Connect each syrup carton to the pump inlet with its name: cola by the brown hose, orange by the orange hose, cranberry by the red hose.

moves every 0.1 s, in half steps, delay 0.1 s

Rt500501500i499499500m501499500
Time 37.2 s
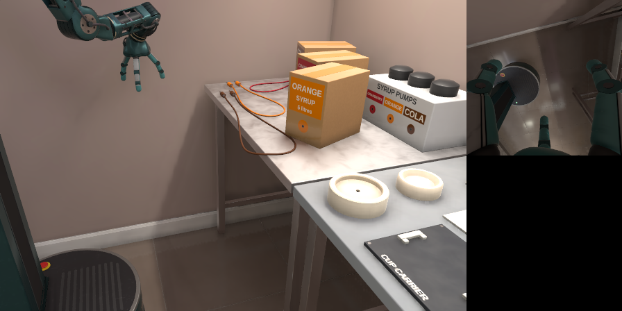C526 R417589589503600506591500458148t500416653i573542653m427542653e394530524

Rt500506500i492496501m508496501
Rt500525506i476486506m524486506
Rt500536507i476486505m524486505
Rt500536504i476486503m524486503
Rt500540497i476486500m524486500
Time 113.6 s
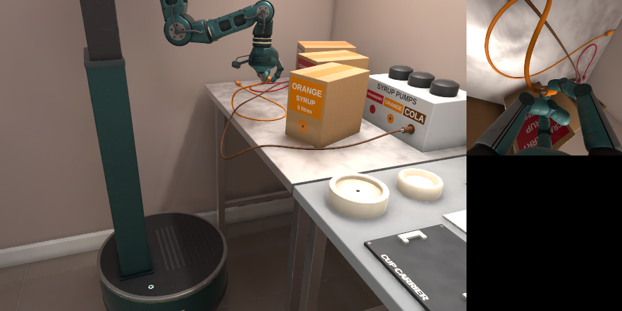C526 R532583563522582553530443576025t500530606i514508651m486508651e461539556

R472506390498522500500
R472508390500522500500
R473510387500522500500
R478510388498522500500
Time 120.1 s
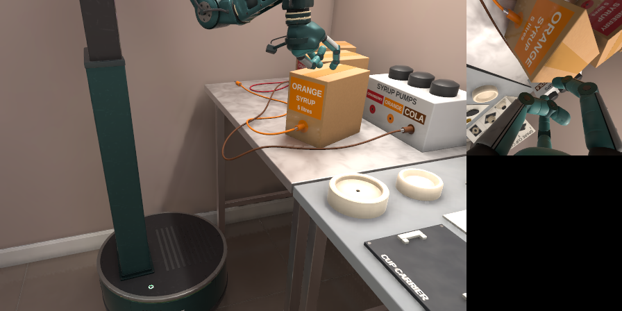C526 R564554498556574537553434553035t500530606i521512652m480512652e492521524

R581498583499498513500
R572498588498498511500
R566498595498500511500
R561500601498502511500
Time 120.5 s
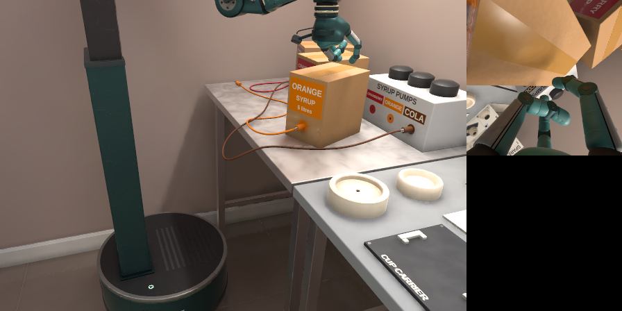C526 R581554515550578537557438554035t500530606i521512652m480512652e505514531

R558504599497504513500
R549524585495504515500
R536538563495504514500
R519530535496502509500
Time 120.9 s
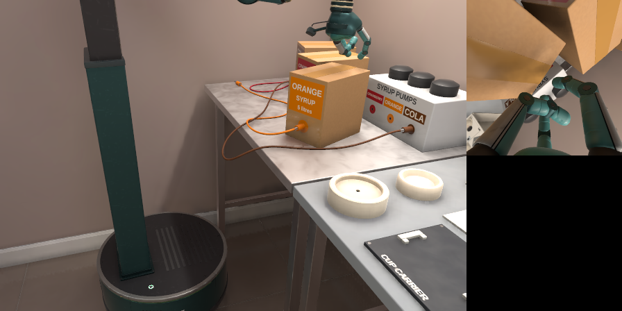C526 R593556535543584534564445554035t500530606i521512652m480512652e516506541

hold
R500500498
hold
R498504500
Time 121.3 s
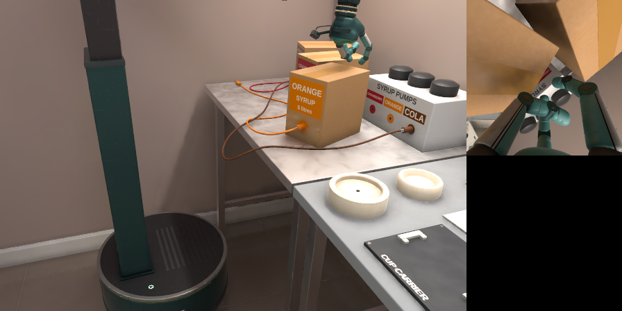C526 R595560539540586532567449554035t500530606i521512652m480512652e519502543

R500526500
R497546497
R489538488501500498500
R479516480
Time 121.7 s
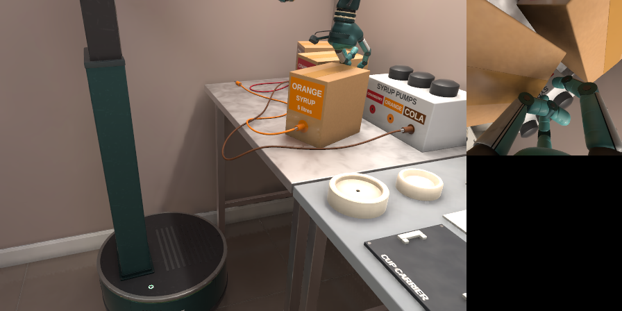C526 R595565539540586532567449554035t500530606i521512652m480512652e519502543

R464508471t500499501
R452508464t500497503
R442508454t500496504i498499500
R422508440t500495505i495497499m504498498
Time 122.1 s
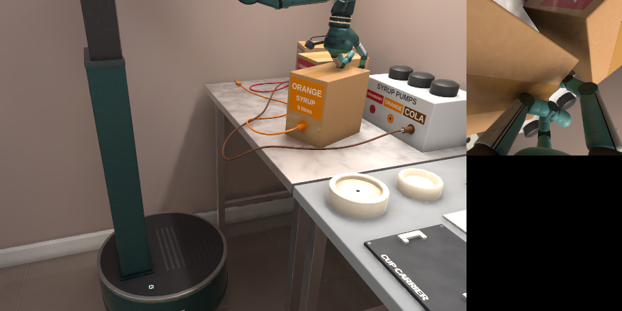C526 R591566536542585533565447554039t500530605i523513653m477513653e514508542

R408508425t500495507i492495498m507496497
R403510420t500495505i488493495m509495495
R404512418i486492493m512493493
R410516423502504501500t500498501i485491492m513493493
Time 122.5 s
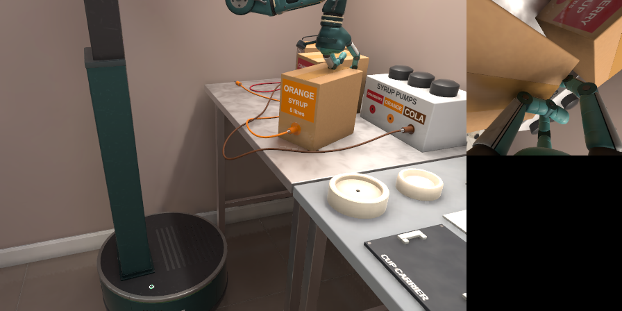C526 R583566530541586532565448556038t500528608i523514654m477513654e507515539

R501496496501500498500 B500500501
R504496501t500504498i498499499m503498500
R502496500503498497500t500507496i499499499
Rt500504498i506504503m495503504
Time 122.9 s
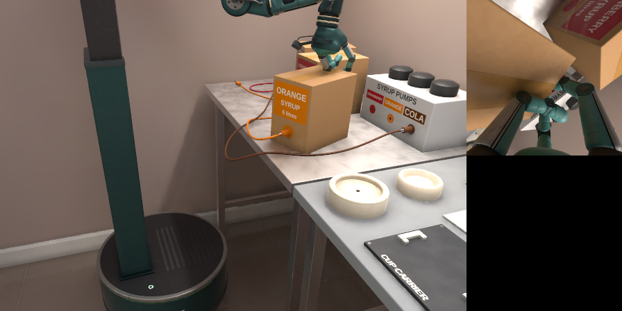C526 R580566527539587531567450555026t500527608i516509650m484509650e507515539

Rt500499500i508505503m496503502
R498498500498500500500i508505503m498501500
R498498500495500505500i505503501
R498496500494500508500i498499499
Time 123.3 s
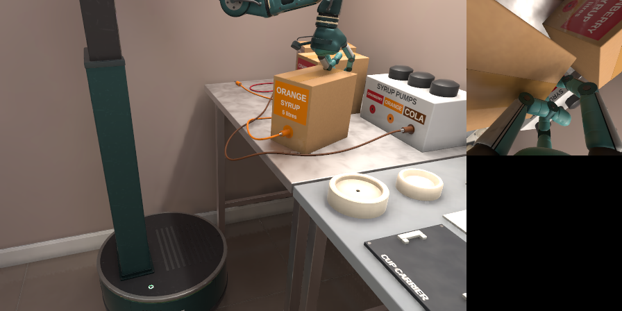C526 R579565527540586532566449555038t500530606i524514654m479512654e506516538

R495498495i495497498
R492500492
R489500490
R487500487i495497499m502499499
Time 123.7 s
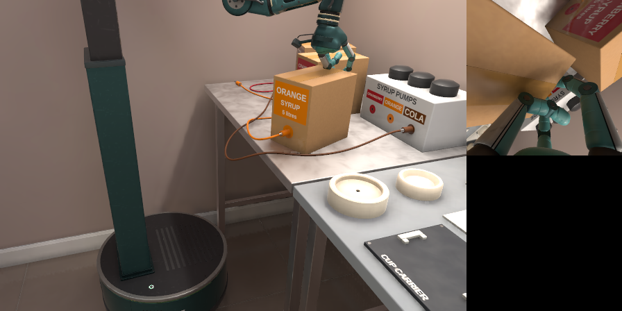C526 R579565527537588530567453557037t500529606i523513653m479512653e507515539

R484500485i493496498m503498498
R481500482i490494497m505497497
R479500480i488493495m506496496
R474500475i486492494m508495496
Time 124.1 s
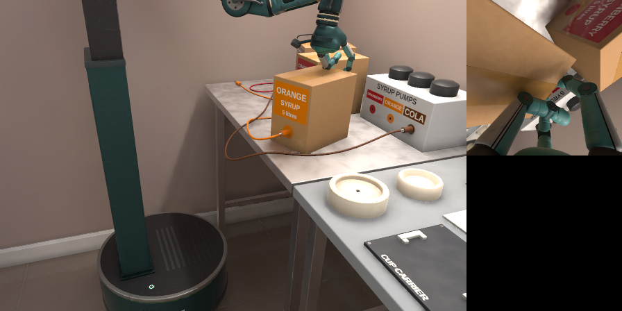C526 R579565527537588530567452557038t500529606i523513654m478513653e506516539

R471500472i484491492m509495496
R468500471
R466500469
R466500469
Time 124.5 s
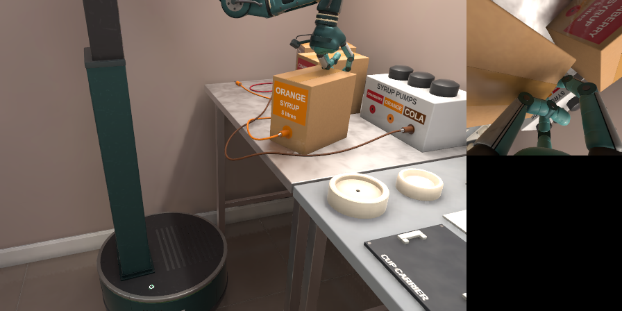C526 R578565526537588531567452557037t500529606i522513653m478513653e505516538

R465500467
R465500467
R465500467
R466500469
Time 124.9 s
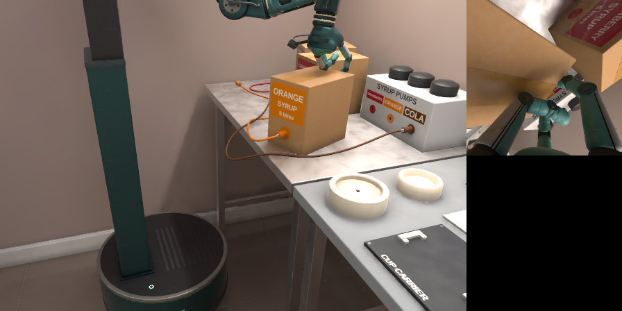C526 R576565524537588530566452557037t500529606i522513653m478513653e504518538

R466500469
R466500469
R471500472
R474500475
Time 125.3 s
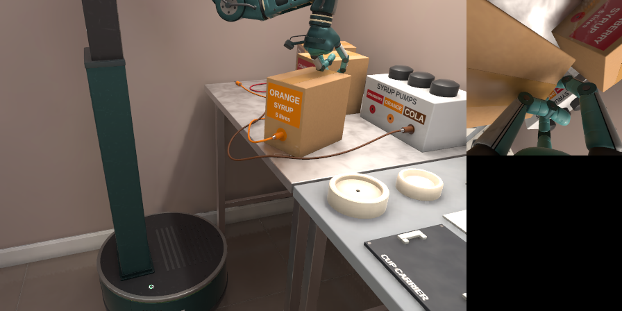C526 R573565522537588530567452557037t500529606i522512653m478513653e502519537

hold
hold
hold
R487486489508502492500
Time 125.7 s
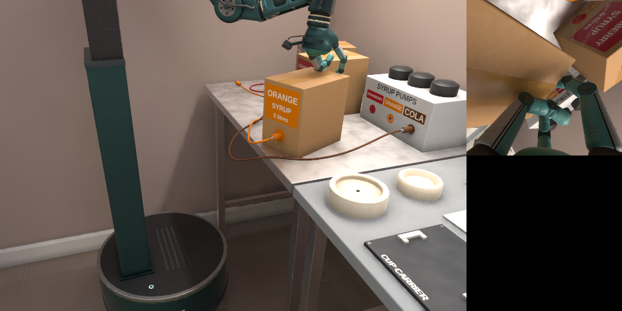C526 R572565521537588530567452557036t500529606i521512653m478513653e501519536

R491472490516502482500
R493462489522500472500i501500500m501499500
R489462490524500470500i504502501
R476472510526500469500i509505503m496502502
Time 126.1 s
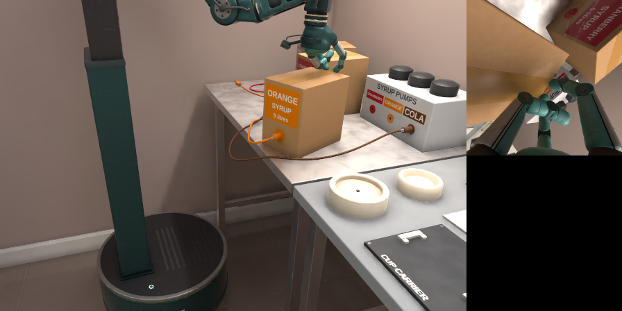C526 R572561520546580538562441552027t500529606i514508650m483510651e498521534

R462484530524500472500i503502501
R456494539518500479500
R473500527i499499500
hold
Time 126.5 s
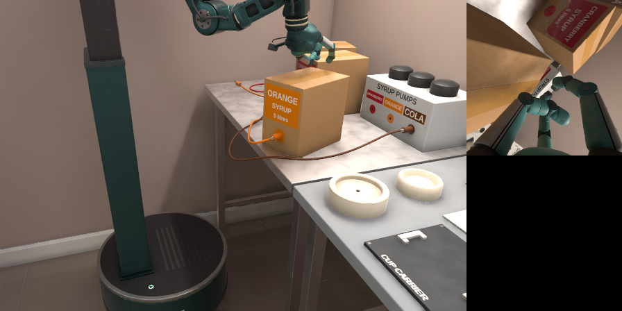C526 R565556525560563549549423541035t500529606i521512653m480512653e486529535

R500500498
hold
R501500496
hold
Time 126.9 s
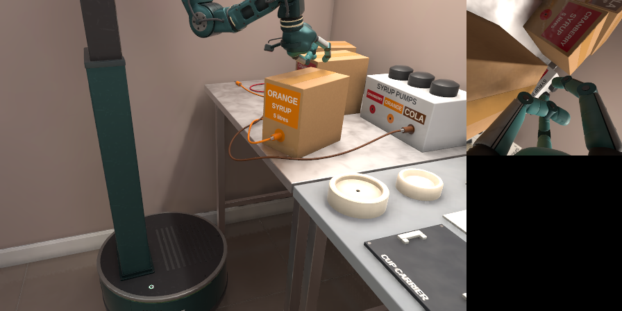C526 R564557526560562550548422540035t500529606i521512653m480512653e484530536

hold
R472504527503500495500
R442508551508498490500
R427512565511498487500
